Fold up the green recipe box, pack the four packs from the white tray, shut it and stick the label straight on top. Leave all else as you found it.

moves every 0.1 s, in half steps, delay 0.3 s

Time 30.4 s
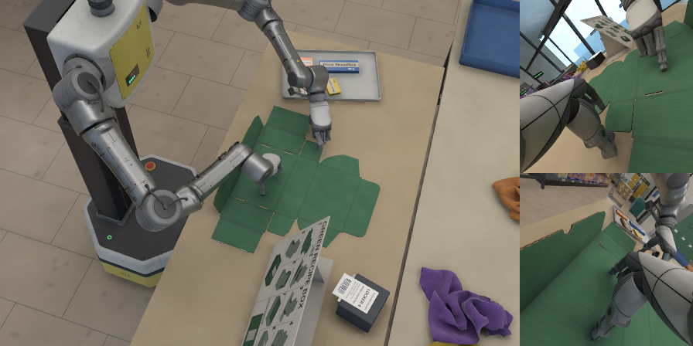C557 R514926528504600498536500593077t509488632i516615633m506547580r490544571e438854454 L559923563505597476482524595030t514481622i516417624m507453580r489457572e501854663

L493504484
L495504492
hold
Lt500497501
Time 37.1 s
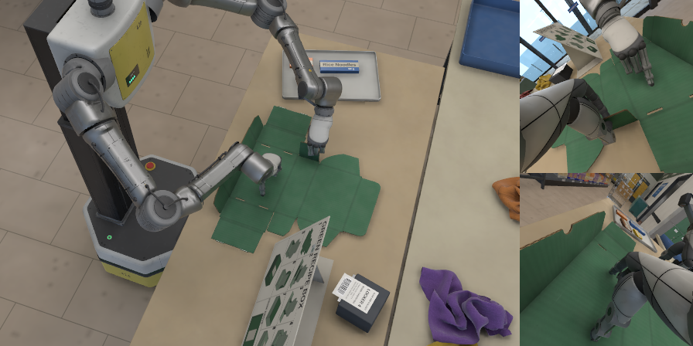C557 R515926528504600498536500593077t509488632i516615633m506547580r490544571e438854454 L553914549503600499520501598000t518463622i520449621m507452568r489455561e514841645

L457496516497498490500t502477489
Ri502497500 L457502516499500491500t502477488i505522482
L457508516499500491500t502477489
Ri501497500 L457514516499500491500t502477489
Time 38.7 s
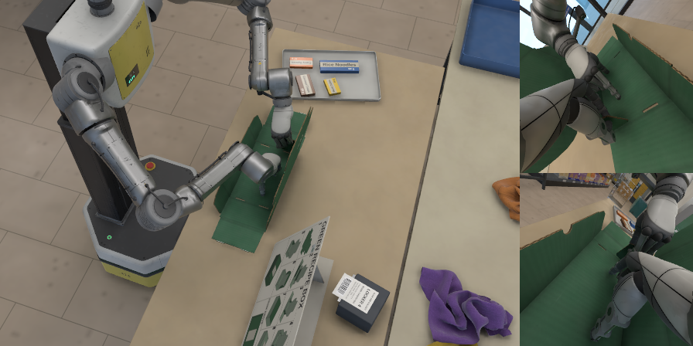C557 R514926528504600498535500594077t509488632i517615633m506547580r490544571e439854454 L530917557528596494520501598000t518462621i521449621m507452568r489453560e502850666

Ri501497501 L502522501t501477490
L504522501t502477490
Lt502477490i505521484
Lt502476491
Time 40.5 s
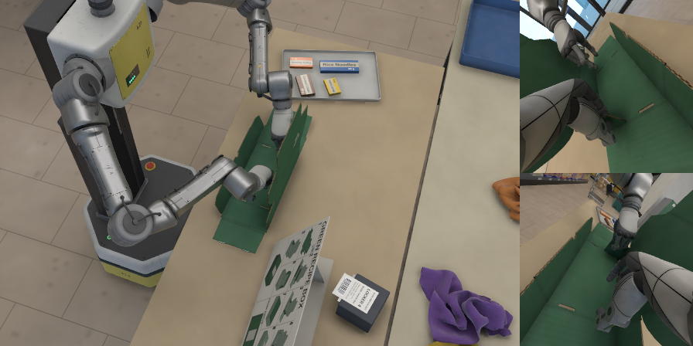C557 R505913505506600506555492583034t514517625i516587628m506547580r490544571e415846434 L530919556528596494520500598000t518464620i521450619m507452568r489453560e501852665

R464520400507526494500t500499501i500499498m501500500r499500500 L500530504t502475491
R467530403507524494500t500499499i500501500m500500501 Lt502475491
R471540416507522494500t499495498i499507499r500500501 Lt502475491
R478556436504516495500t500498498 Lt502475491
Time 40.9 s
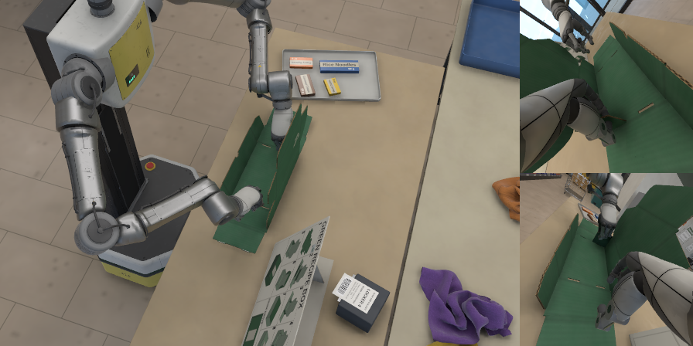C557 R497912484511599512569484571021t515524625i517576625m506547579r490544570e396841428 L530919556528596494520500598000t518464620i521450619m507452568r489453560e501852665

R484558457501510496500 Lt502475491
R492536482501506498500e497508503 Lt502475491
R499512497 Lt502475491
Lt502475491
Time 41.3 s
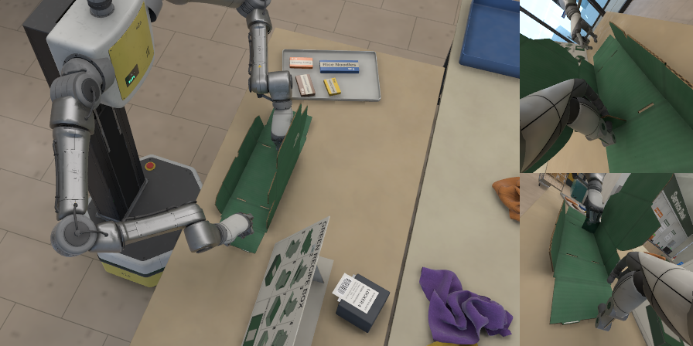C557 R492921468517598514577478560029t515519623i516582624m506547581r489544571e388841427 L530920556528596494520500598000t518464620i521450619m507452567r489453560e501852665

Lt502475491
Lt502475491
Lt502475491
R503502503 Lt502475491
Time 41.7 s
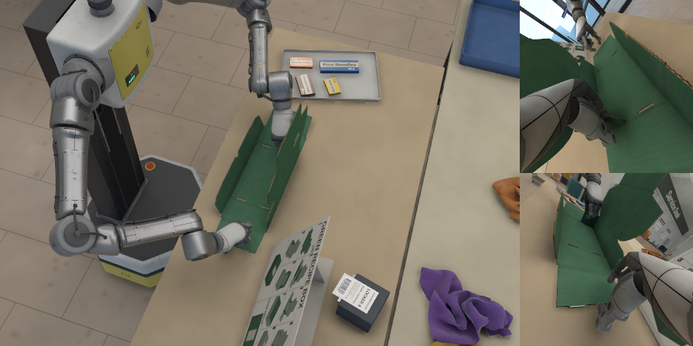C557 R491924466518597514578477558030t514519622i516582624m506547581r489544571e388841427 L530920556528596494520500598000t517464620i521450619m507452567r489453560e501852665

Lt502475491
Lt502475491
R502500501 Lt502475491
Lt502475491
Lt502475491
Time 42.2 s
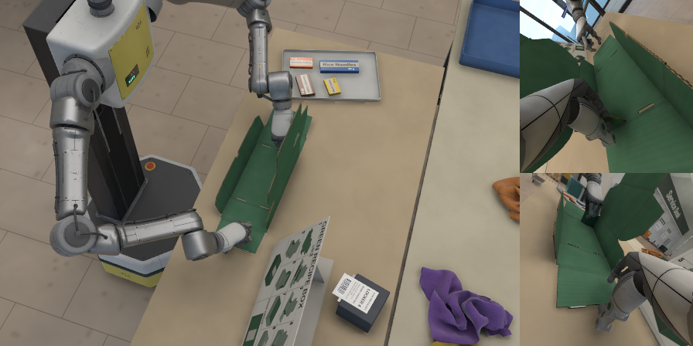C557 R491925467518597514578477558030t514519622i516582624m506547581r489544571e388842427 L530920556528596494520500598000t517464620i521450619m507452567r489453560e501852665

R507506503501500498500 Lt502475491
R513516505 Lt502475491
R515514512499498497500 Lt502475491
R512506520 Lt502475491
R508502518501500498500 Lt502475491
Lt502475491
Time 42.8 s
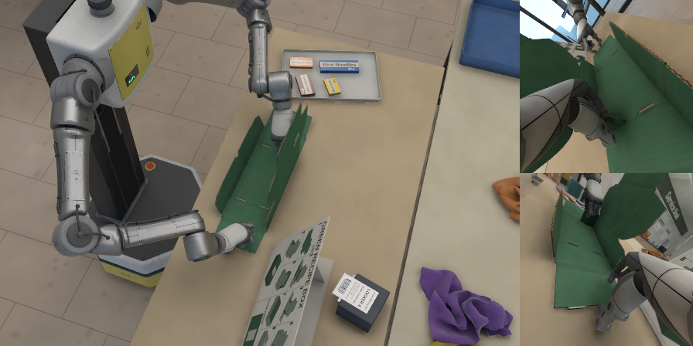C557 R493927467519597514577476559029t515519622i516582624m506547581r489544571e390844428 L530920556528596494520500598000t517464620i521450619m507452567r489453560e501852665

Rt501505500 Lt502475491
Rt501506500 Lt502475491
Rt501507500 Lt502475491
Lt502475491
Rt501508501 Lt502475491
R501498509t501509501 Lt502475491
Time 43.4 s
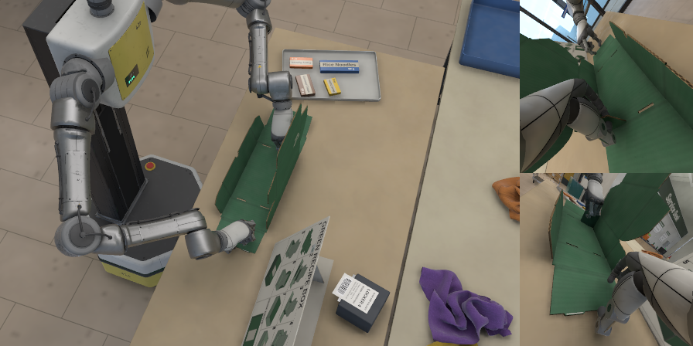C557 R494926469519597514577476559034t514515622i516582624m506547581r489544571e390844429 L530920556528596494520500598000t517464620i521450619m507452567r489453560e501852665

R501490509t502509500 Lt502475491
R503480510t502510500 Lt502475491
R504470512t502511499 Lt502475491
R506462517t502512498 Lt502475491
R508460523t502513498 Lt502475491
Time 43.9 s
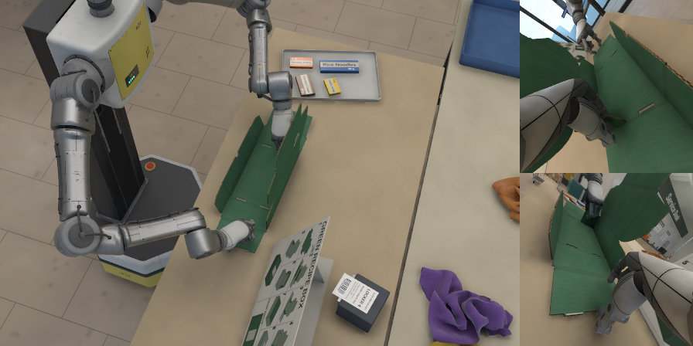C557 R494924469519597514577476559034t514515623i516582624m506547581r489544571e390844428 L530920556528596494520500598000t517464620i521450619m507452567r489453560e501852665

R511460528 L500530506t502475491
R514462531t503514498 Lt502475491
R516466536t503514498 Lt502475491m500500501
R517470539t502513498 Lt502475491
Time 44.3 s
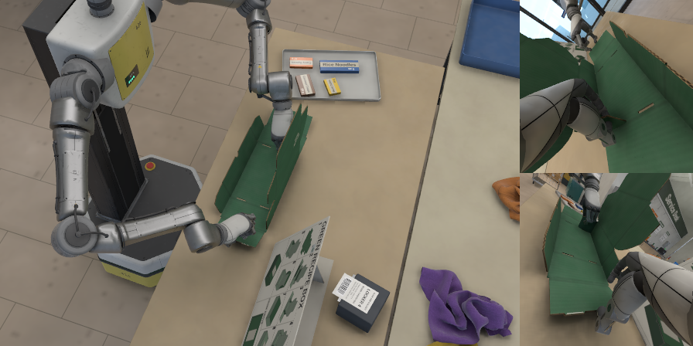C557 R495916471519597514577476559033t514515623i516582624m506547581r489544571e389841427 L530920556528596494520500598000t517464620i521450619m507452567r489453560e501852665

R513482528t502512498 Lt502475491
R509496516 Lt502475491
R504502506t501504500 Lt502475491
R503502503500500500500t500501501 Lt502475491
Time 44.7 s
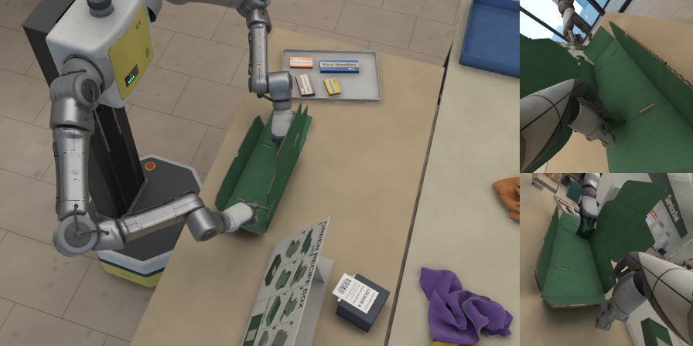C557 R497910477519597514577476559023t516525621i516582624m506547581r489544571e390842428 L530920556528596494520500598000t517464620i521450619m507451567r489453560e501852665

Rt500499501 Lt502475491
Rt500497501 Lt502475491
Rt499496501 Lt502475491
R501486496503504508500t499496502 Lt502475491
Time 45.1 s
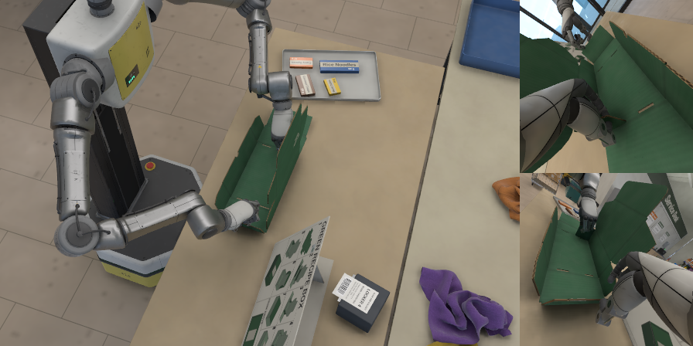C557 R497910478519597514577476559022t516526621i516582624m506547581r489544571e390843428 L530920556528596494520500598000t517464620i521450619m507451567r489453560e501852665

R498458484508508523500t499497501 Lt502475491
R502446473515514538500t500497501 Lt502475491
R508460469523522552500 Lt502475491
R517482468529532557500t500498500 Lt502475491
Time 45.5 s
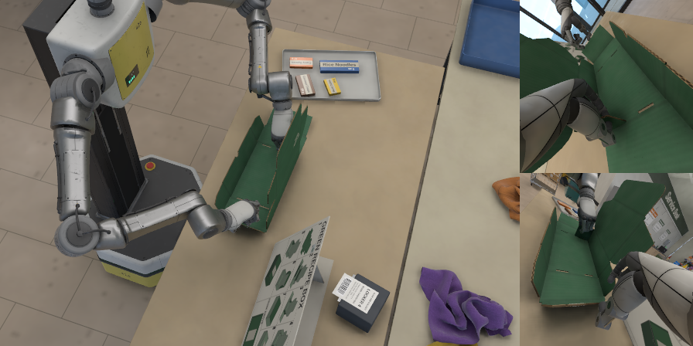C557 R497907476513598517580480556027t515521622i516582624m506547581r489544571e391839427 L530920556528596494520500598000t517464620i521450619m507451567r489453560e501852665

R522498470535540554500 L500530506t502475491
R527510470537542553500 Lt502475491
R529516470540544552500 Lt502475491
R521512478530536539500 Lt502475491
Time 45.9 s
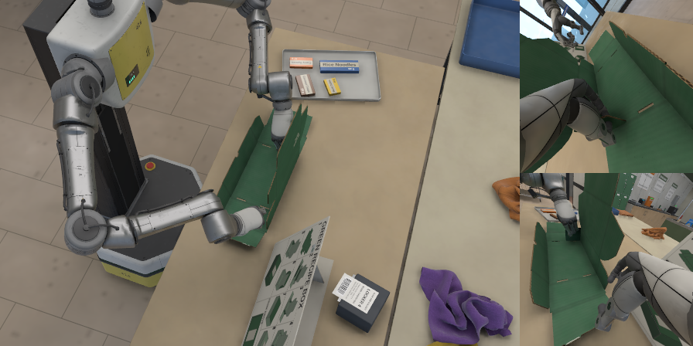C557 R498902470483591537593503536030t514519623i516582624m506547581r489544571e401833426 L530920556528596494520500598000t517464620i521450619m507451567r489453560e501852665

R510506491514518520500 Lt502475491
R503502499 L498530506t502475491
Lt502475491
Lt502475491
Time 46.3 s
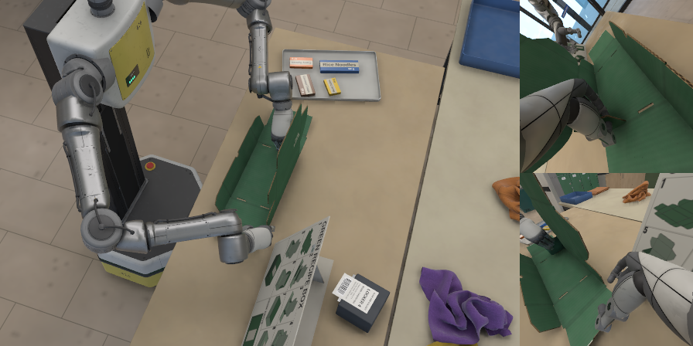C557 R502903467471574561596524516030t514519622i516582624m506547581r489544571e408836428 L530920556528596494520500598000t517464620i521450619m507451566r489453560e501852665

Ri500502501 Lt502475491
Rt499495506i501508508m500501512r500499505 Lt502475491
Rt497485511i503519511m499510533r499500526 Lt502475491
Rt495476510i506524509m499540549r498529554 Lt502475491
Rt496479505i507517504m500556541r498559553 Lt502475491
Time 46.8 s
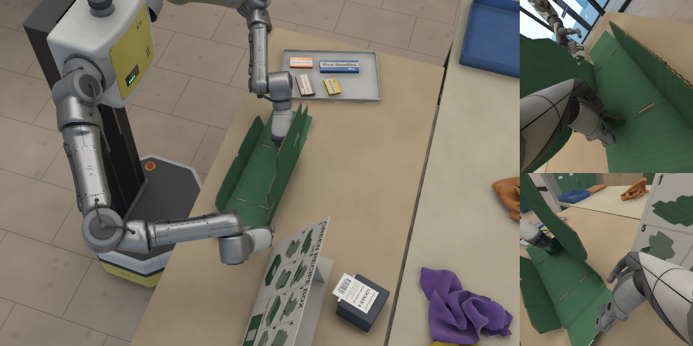C557 R502904467471574560596524516031t514519623i516584625m506547581r489544571e408836428 L530920556528596494520500598000t517464620i521450619m507451566r489453560e501852665

Rt498487500m501547520r500560531 Lt502475491
Rt499494499i503503500m501526503r501538506 Lt502475491
Ri501502499m501514499r501517498 Lt502475491
Rr501511499 Lt502475491
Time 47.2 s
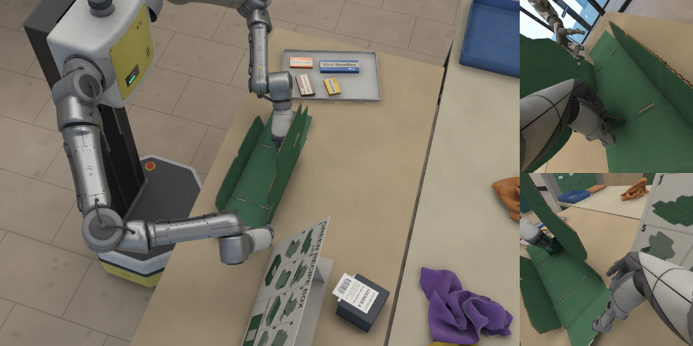C557 R502904467471574560596524516091t509494634i523610636m506592635r487583631e408836428 L530920556528596494520500598000t517464620i521450619m507451566r489453560e501852665

R503502508500502500500m500505500 Lt502475491
R510514530503504503500r500503500 Lt502475491
R514524553503506508500 Lt502475491
R511524560503508510500e520510510 Lt502475491
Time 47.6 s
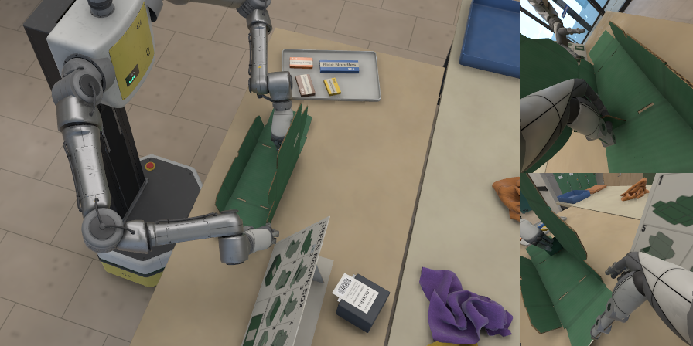C557 R502904467471574560596524516103t509490633i524608636m507612635r489612631e408836428 L530920556528596494520500598000t517464620i521450619m507451566r489453560e501852665

R498520555501512509500 Lt502475491
R477512547499516508500 Lt502475491
R462506543497518507500i501505498 Lt502475491
R460502542498520506500i501506498 Lt502475491
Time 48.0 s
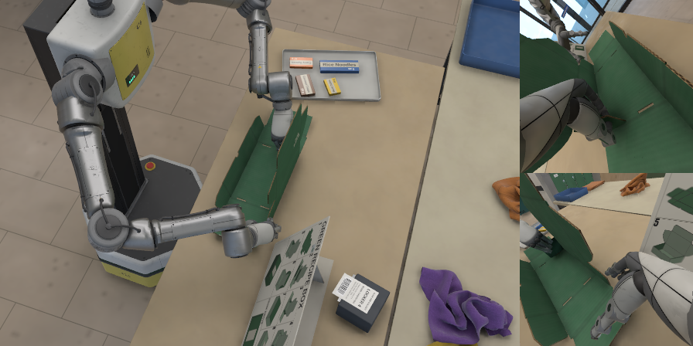C557 R504908477470571563595529512104t509490633i524607636m506612635r489613631e411838430 L530920556528596494520500598000t517465620i521450619m507451566r489453560e501852665

R464504548499522504500i501506498 Lt502475491
R473504554499524502500i501506498 Lt502475491
R479504558499524502500 Lt502475491
R489504560500524500500 Lt502475491
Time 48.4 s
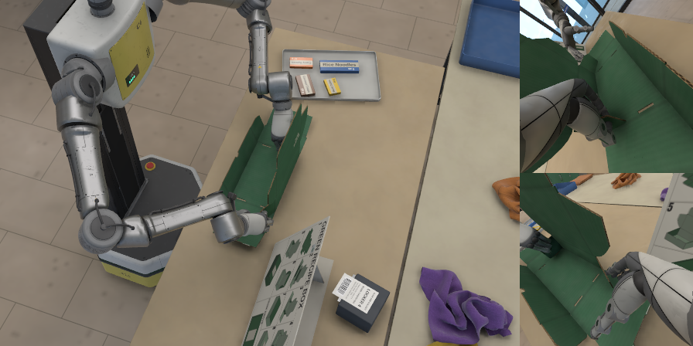C557 R497909485476571566594534498104t509490633i525610635m506612635r489613631e404836428 L530920556528596494520500598000t517465620i521450619m507451566r489453560e501852665

R500504560502524501500 Lt502475491
R511502560504526500500 Lt502475491
R519504561505526498500i502500500 Lt502475491
R525506561507524498500i503499500 Lt502474491
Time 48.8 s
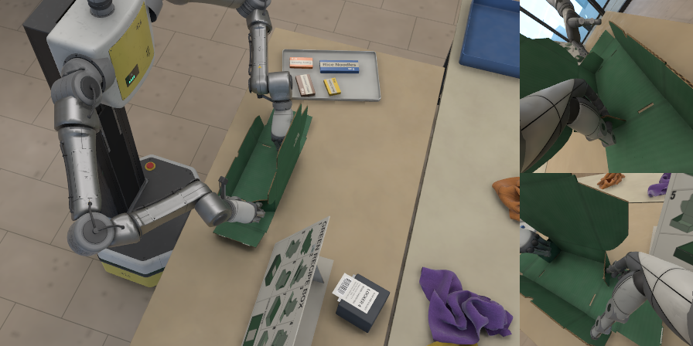C557 R493909497488572568592534481104t509490633i525615634m506612635r489613631e398845430 L530920556528596494520500598000t517465620i521450619m507451566r489453560e501852665

R530506555507522498500 Lt502474491
R532504540508524497500i503500500 Lt502474491
R533502532508524497500i503503499 Lt502474491
R534502524509520499500 Lt502474491
